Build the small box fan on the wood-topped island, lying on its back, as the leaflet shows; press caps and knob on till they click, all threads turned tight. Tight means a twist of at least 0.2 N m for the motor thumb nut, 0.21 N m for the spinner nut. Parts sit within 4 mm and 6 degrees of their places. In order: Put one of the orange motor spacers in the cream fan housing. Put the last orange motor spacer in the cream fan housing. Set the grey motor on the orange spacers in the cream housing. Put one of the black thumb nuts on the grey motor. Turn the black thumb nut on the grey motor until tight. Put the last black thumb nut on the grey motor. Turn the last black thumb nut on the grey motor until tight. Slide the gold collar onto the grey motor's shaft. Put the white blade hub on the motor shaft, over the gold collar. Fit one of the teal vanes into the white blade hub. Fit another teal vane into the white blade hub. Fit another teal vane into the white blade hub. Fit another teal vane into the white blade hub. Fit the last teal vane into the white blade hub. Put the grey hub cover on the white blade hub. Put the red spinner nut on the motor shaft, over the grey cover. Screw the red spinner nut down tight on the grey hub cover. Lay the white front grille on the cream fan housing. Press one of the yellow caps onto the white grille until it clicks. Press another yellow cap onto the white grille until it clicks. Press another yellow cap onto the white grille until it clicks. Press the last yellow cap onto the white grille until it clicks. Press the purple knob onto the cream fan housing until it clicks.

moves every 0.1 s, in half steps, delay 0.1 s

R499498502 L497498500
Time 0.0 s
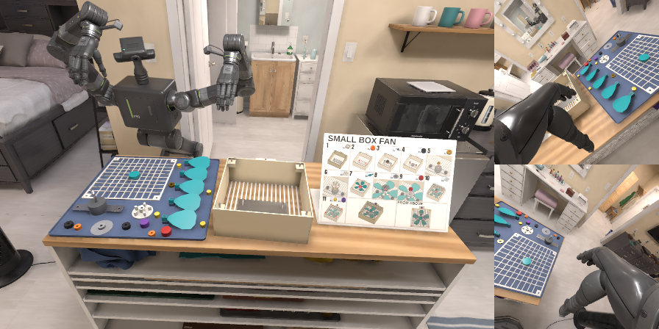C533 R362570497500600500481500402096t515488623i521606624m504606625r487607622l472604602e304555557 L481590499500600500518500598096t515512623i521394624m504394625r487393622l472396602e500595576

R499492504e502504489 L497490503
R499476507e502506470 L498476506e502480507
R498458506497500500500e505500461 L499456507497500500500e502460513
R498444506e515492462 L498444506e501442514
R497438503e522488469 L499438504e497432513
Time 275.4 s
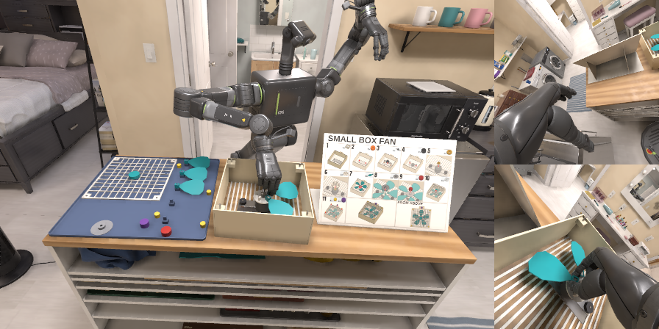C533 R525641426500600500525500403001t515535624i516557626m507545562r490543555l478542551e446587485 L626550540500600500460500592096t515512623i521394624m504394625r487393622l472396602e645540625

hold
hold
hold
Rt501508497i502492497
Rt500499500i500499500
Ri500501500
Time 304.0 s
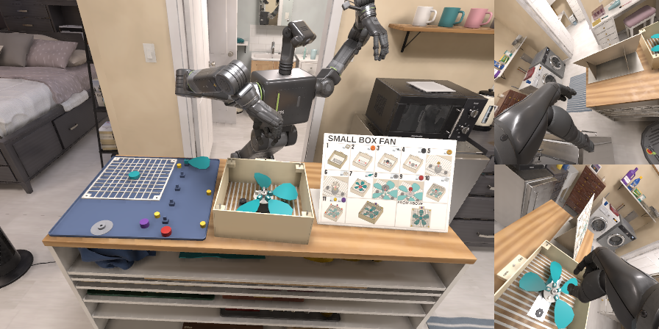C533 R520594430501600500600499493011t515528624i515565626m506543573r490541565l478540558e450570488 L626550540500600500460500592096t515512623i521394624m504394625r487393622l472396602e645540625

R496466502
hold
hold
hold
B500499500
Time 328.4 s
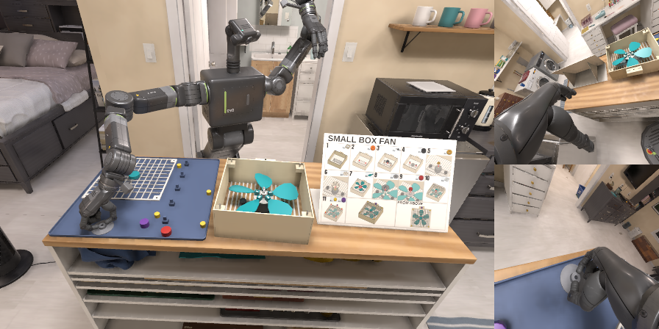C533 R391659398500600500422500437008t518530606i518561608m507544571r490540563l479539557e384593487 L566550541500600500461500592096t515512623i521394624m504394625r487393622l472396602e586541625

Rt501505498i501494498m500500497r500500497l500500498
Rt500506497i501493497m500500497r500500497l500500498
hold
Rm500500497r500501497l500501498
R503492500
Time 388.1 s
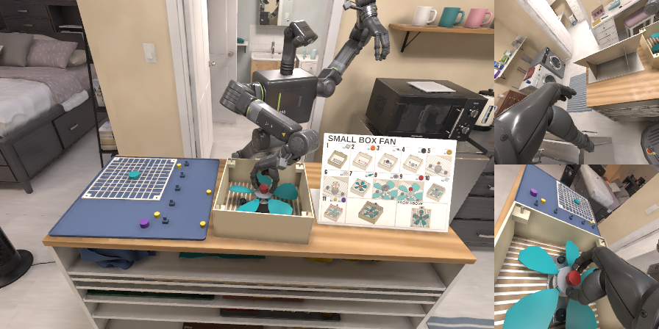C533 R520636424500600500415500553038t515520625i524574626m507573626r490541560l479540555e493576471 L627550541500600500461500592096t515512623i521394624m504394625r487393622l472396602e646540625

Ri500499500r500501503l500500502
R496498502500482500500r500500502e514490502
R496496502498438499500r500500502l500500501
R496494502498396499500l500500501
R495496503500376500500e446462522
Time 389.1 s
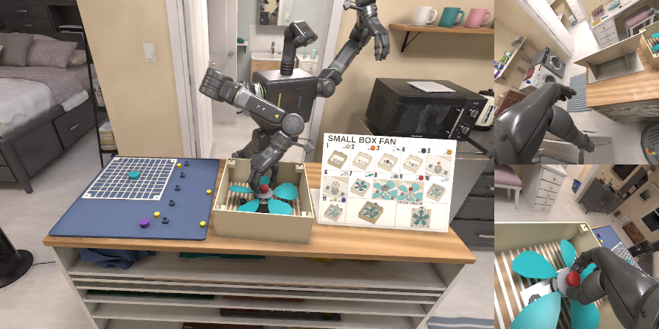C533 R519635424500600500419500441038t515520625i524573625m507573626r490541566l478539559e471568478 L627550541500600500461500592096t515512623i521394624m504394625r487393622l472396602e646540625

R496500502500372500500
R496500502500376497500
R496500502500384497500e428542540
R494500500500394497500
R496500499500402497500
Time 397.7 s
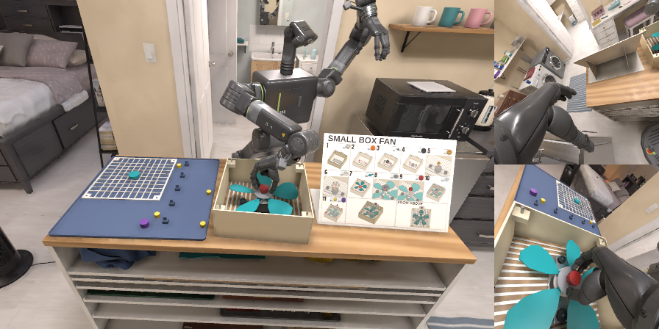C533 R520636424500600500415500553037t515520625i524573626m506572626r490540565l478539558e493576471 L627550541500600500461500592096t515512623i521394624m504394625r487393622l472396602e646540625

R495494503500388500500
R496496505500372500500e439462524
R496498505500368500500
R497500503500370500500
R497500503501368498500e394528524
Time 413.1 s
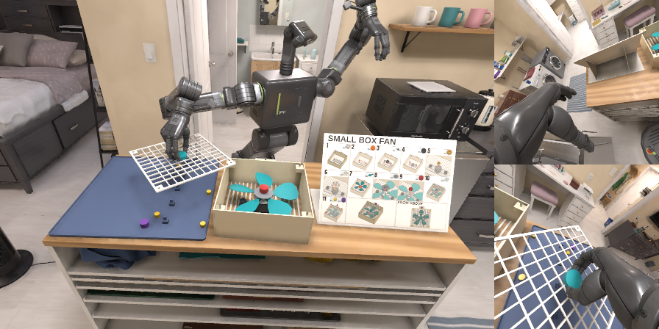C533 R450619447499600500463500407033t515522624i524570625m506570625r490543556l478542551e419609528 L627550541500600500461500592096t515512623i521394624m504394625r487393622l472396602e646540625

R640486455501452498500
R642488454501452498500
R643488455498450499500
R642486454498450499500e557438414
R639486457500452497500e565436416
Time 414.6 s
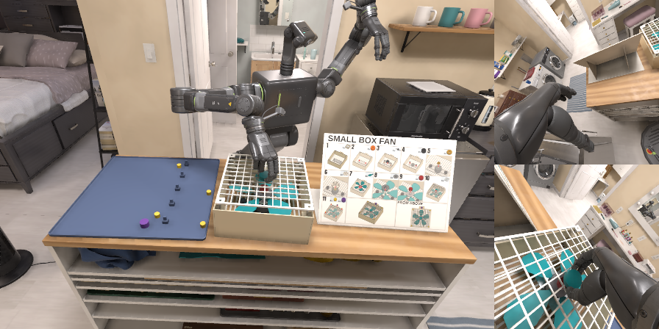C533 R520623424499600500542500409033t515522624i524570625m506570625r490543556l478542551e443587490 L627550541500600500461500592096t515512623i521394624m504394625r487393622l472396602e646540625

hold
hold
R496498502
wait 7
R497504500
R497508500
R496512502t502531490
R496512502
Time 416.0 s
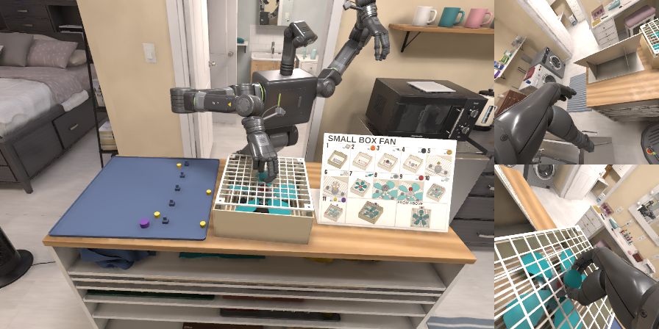C533 R519623424500600500542500409033t515522624i524570625m506570625r490543556l478542551e442587490 L627550541500600500461500592096t515512623i521394624m504394625r487393622l472396602e646540625

R496512502
R497512500
R497512500
R496512502
R496512502
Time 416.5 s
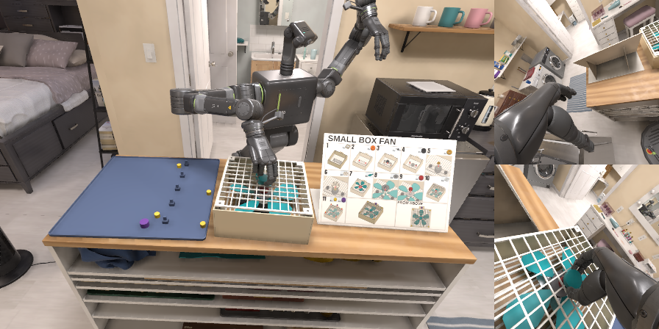C533 R519626424500600500542500409033t515522624i524570625m506570625r490543556l478542551e442588490 L627550541500600500461500592096t515512623i521394624m504394625r487393622l472396602e646540625

R496512502
R497512500
R497510500
hold
hold
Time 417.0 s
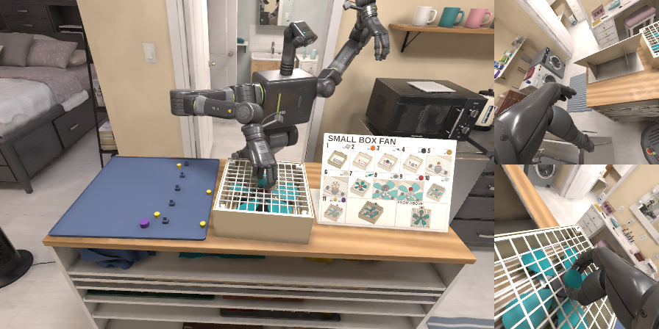C533 R519629424500600500542500409033t515522624i524570625m506570625r490543556l478542551e442589490 L627550541500600500461500592096t515512623i521394624m504394625r487393622l472396602e646540625

Rt501524493i498488497m500488496
Rt500508498i499496499m500496499
Rt500499500i500501500m500501500
R496498502t500499500i500501500
R496492502t500499500i500502500m500502500
R497484503t500499500i500502500m500502500e511484494
R497476503t500495500i500505500m500506500r500499502l500499501
R497474503t500493500i500507500m500508500
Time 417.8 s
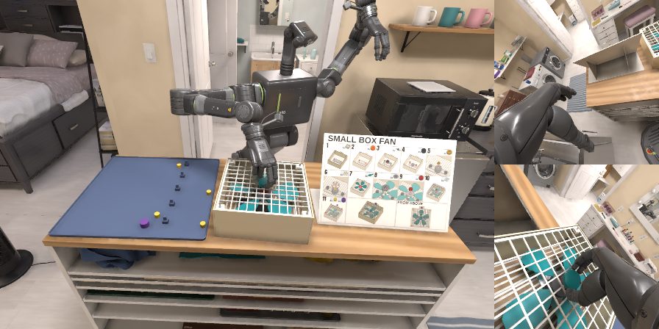C533 R519627424500600500542500409040t515518624i524573625m506573626r490543556l478542551e442588490 L627550540500600500461500592096t515512623i521394624m504394625r487393622l472396602e646540625

R496482502t500495500r500499505l501498505
R497492500t500498500l501499504
Rr500499507l501499506
hold
Rt500501500r500499503l501499503
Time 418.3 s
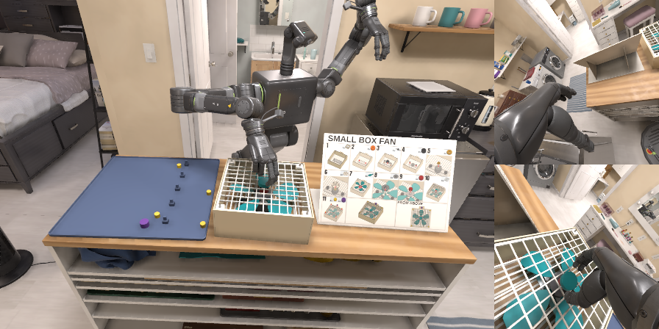C533 R519624424500600500542500409052t515513624i524580625m506580626r490541563l479539557e442587490 L627550541500600500461500592096t515512623i521394624m504394625r487393622l472396602e646540625

Rt500500501i500502500m500499499r500499501
Rt500494501i498508501m499489495
Rt500485501i495516501m499474481
Rt500479499i493521499m500468463
Rt500482497i494516497m501478459r500500501
Rm501491472l500500501
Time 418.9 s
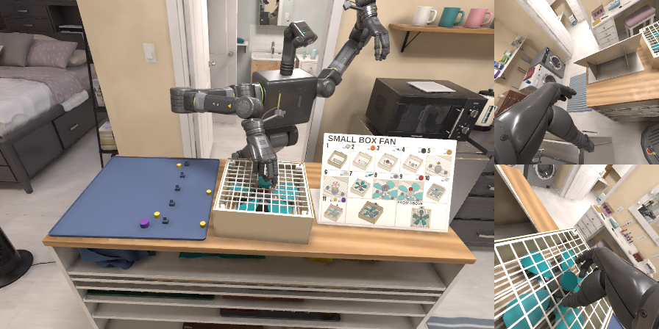C533 R519624424500600500542500409062t515498625i519597626m505553604r490540565l479539559e442587490 L627550541500600500461500592096t515512623i521394624m504394625r487393622l472396602e646540625

hold
Rm500499495
hold
Rm500500499
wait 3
R495480503501498498500t500504501i499500500
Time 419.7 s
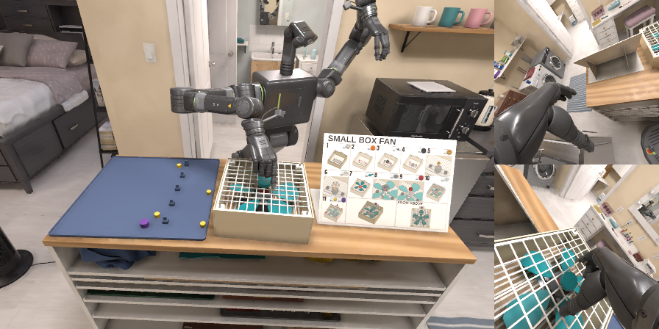C533 R519624424500600500542500409069t515488623i516601625m506544574r490540566l479539560e442587490 L627550541500600500461500592096t515512623i521394624m504394625r487393622l472396602e646540625

R489464506501496498500t500513502i499495500
R473460516498490499500t500515501i499490500
R451472532500482500500t500514495i500490497
R423488552500468500500t500512489i500490491
R400502569500458500500t501512483i501488483
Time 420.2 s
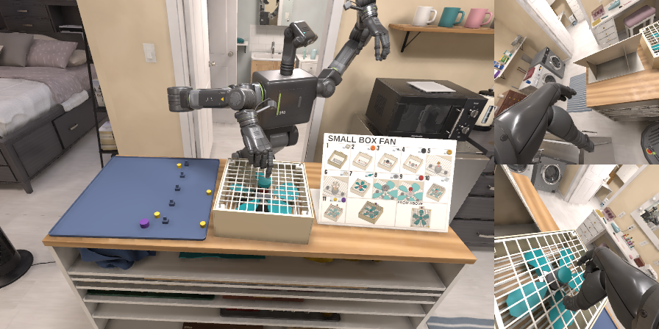C533 R511618429500600500553500415042t515508619i515587622m506544574r490540566l479539560e436589497 L627550541500600500461500592096t515512623i521394624m504394625r487393622l472396602e646540625

R385512580500452500500t501509487i501489485
R378518584501450498500t501511493i502490492
R377520586501446498500t501510498i502490498
R377522586501446498500t500502499i500498499l500501499
R377526586502446501500t500506498i500495498m500500497r500501498l500501498e473552583
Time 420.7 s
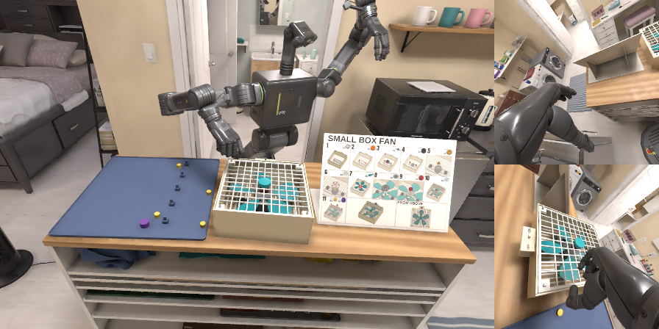C533 R486621447501600499580499441019t517523607i517570608m506544574r490540566l479539560e423601516 L627550541500600500461500592096t515512623i521394624m504394625r487393622l472396602e646540625

R375532585502448501500t500499500i500497500m500499500r500501500l500501500e482552572
R378544582502448501500t500500501m500500501l500500501e487548569
R382554580503450500500t500499500m500500501r500500501e493542563
R383560578503450500500t501507498i501493498m500500498r500500498l500500498e497538558
R385562580503450500500t500502500i500500501m500501500r500499500l500499500e497520555
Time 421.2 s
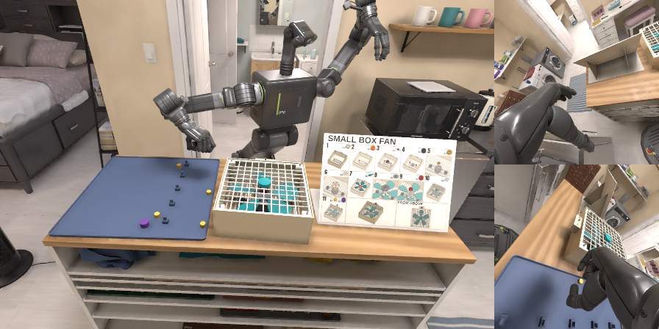C533 R456632469501600499598499483014t517525606i517566607m506543573r490541566l479539559e418616539 L627550541500600500461500592096t515512623i521394624m504394625r487393622l472396602e646540625

R390562577502454501500t500502500i500498500m500500501e494492556
R401556567502458501500t500499501i499503501l500500501e491464553
R421554553502468501500i500502500e491456543
R443556538502476501500e493458529
R467552522502486501500e497466516
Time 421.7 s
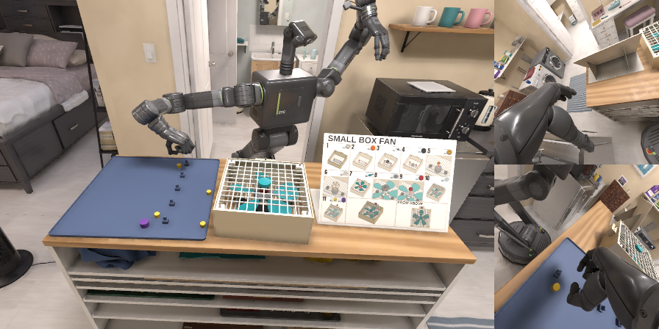C533 R436644484501600500599499512013t517527606i517567608m506543574r490540566l478539560e417612550 L627550541500600500461500592096t515512623i521394624m504394625r487393622l472396602e646540625

R484544510e498468509
R493526502e499480504
Re498488499
R497502500
hold
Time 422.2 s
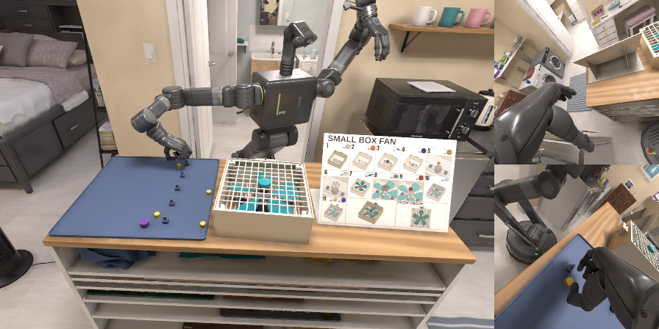C533 R434651485500600500599500517014t517527606i517568608m506543574r490540566l478539560e416606553 L627550541500600500461500592096t515512623i521394624m504394625r487393622l472396602e646540625

hold
R497510500e501512498 Le504514493
R497518500
R497526500
R497528500
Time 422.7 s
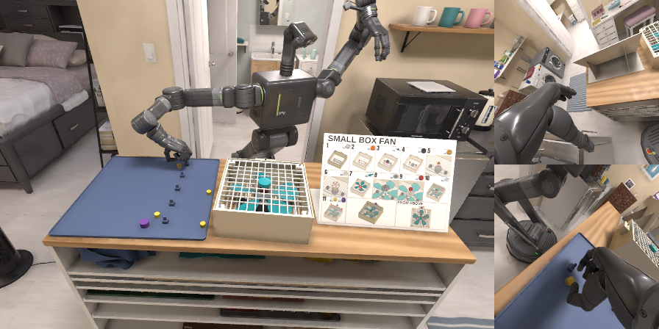C533 R434653485500600500599500517014t517527606i517568608m506543574r490540566l478539560e416608553 L627550540500600500461500592096t515512623i521394624m504394625r487393622l472396602e646541624

R496530502
R497526503
hold
hold
R496506502
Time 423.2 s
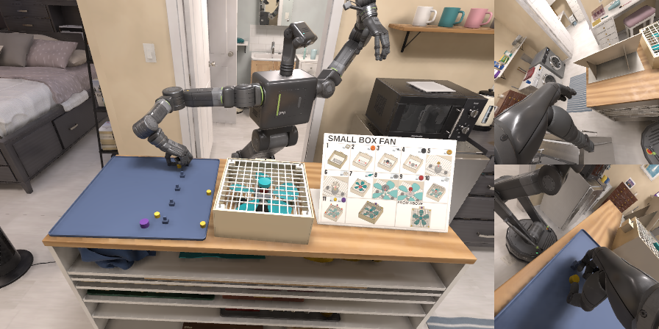C533 R434658485501600500599499516013t517527606i518567606m506543574r490540566l478539560e417608553 L627550541500600500461500592096t515512623i521394624m504394625r487393622l472396602e646541625

Ri499501502
hold
Rt500505500i500497502
Ri500496501
hold
Ri500496501
Rt500501500i500496501
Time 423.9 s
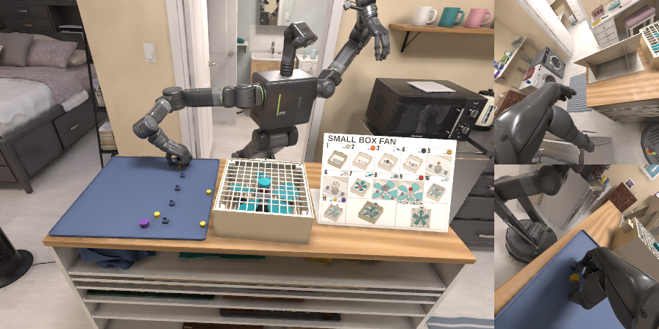C533 R434658485501600500599499516007t517531606i518564607m506543574r490540566l478539560e417608553 L627550541500600500461500592096t515512623i521394624m504394625r487393622l472396602e646541624

Rt500502500i500496501
Rt501502500i501495500
Rt500499500i500499500
Rt501501499i501497499m500500499r500501499l501500499
Rt501502498i501497498m500500497r500500498l501500498
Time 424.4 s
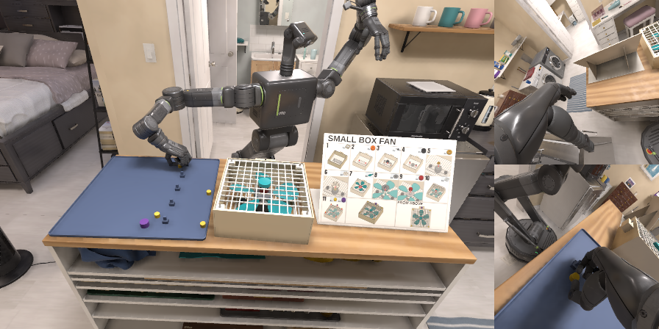C533 R434658485500600500599500516005t518532606i518561607m506543574r490540565l479539559e417608553 L627550541500600500461500592096t515512623i521394624m504394625r487393622l472396602e646541625

Rt501504498i501496498r500500497l500500497
Rt500503499m500500497r500500497
Rm500500497l500501498
Rr499501498
Rl500501499
R496502505
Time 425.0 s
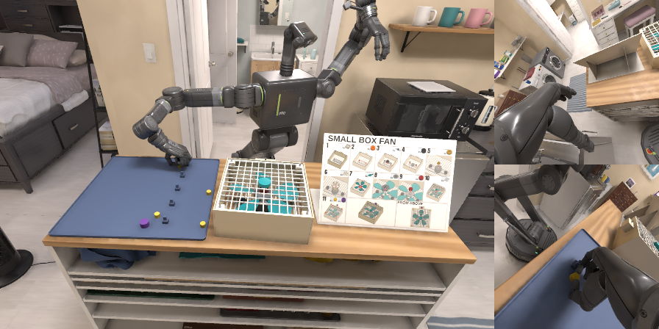C533 R434658485500600500599500516004t518533606i518561607m506543569r490541562l479540556e417608553 L627550541500600500461500592096t515512623i521394624m504394625r487393622l472396602e646541625

R496488505
R497470503
R504444498500500500500
R517424493
R543418479t500503499m500501499r500501499l501500499
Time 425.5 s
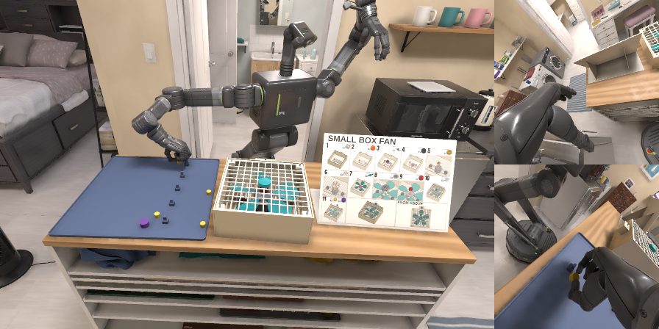C533 R435649485500600500599500516004t518533606i518561607m506543569r490541561l478541555e416607552 L627550541500600500461500592096t515512623i521394624m504394625r487393622l472396602e646541625

R567424466i500496499m500501498r500501498l501500498e500498455
R592432453
R606440449t500504498l500500499
R614444446m500500499r500501499
R617446446m500500498l500500499
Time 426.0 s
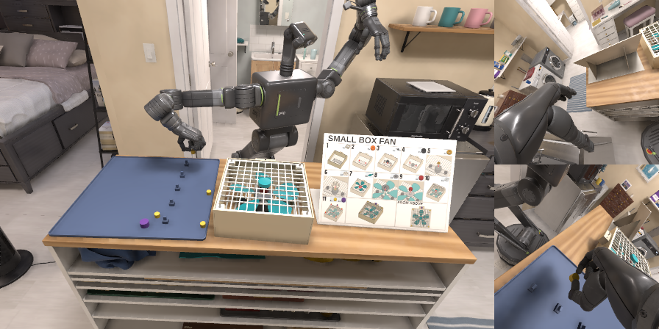C533 R457632474500600500599500516005t517533606i518560608m506544567r490542559l478541554e417605538 L627550540500600500461500592096t515512623i521394624m504394625r487393622l472396602e646541624

R614448446
R610450447
R598460453m500500501l501500501
R584472459m500500502r500499501
R565496469
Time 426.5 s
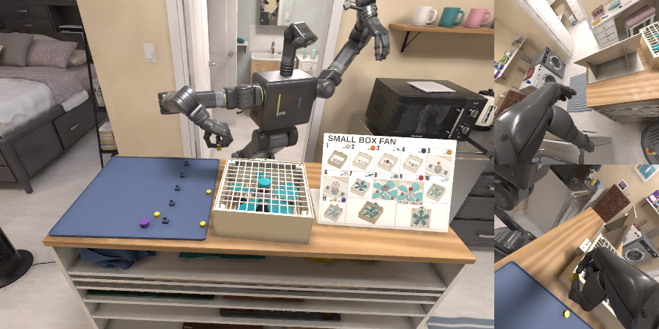C533 R481622462500600501599500516005t517533606i518560608m506544566r490542559l479541553e421601520 L627550540500600500461500592096t515512623i521394624m504394625r487393622l472396602e646541625

R548516478l500500501
R529532488
R514534493r500500499l500500499
R503524497m500500499
Rr500501499
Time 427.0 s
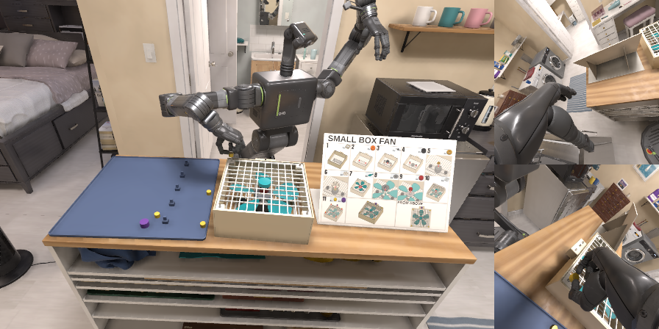C533 R490627458500600501599500516005t517533606i518560608m506544567r490541559l478541554e425600512 L627550541500600500461500592096t515512623i521394624m504394625r487393622l472396602e646541625

hold
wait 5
R499502502
R500506503
R500508503
R499510502
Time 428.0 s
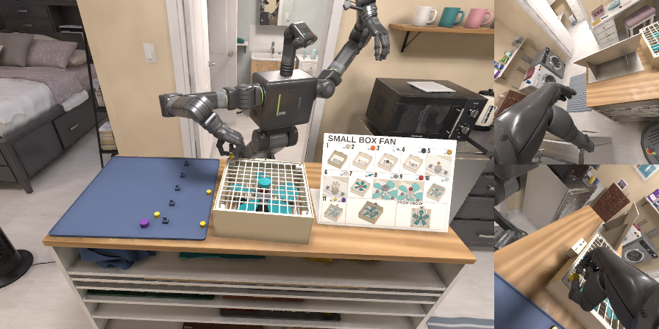C533 R491628458500600500599500516005t517533606i518560608m506544566r490542559l478541553e425600512 L627550541500600500461500592096t515512623i521394624m504394625r487393622l472396602e646541625

R497508500
R497510500
R496510502
R496512502m500500499r500500499
R497512500t501503499
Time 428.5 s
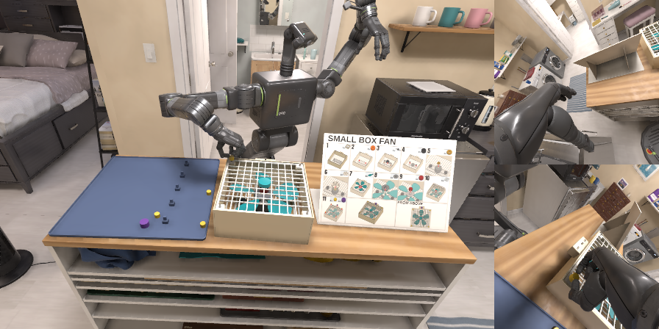C533 R491630458500600500599500516004t517533606i518560608m506544566r490542559l478541553e425600512 L627550541500600500461500592096t515512623i521394624m504394625r487393622l472396602e646541625

R497510500
hold
Rt500504498
Ri501496498l500501499
Ri501495498
